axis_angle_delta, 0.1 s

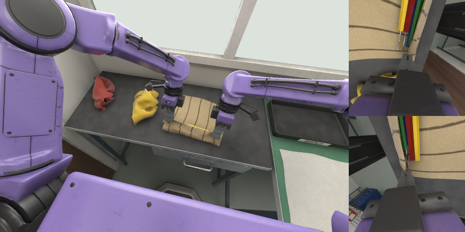R 383 -97 844, -37 4 -93, 92 -10 -37, 3. L 415 98 843, -36 4 -93, -93 10 36, 2. Base. Head 12 58. Camera 118 15 1358, 52 11 -85, 21 -98 0

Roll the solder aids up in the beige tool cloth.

right position: 1.1 -0.1 -0.2; rotation: 0.08 0.99 -0.10 5.3; gripper: 0.0
left position: 1.2 -0.1 -0.2; rotation: 0.08 0.99 -0.10 5.3; gripper: 0.0
base: 0.0 0.0 0.0
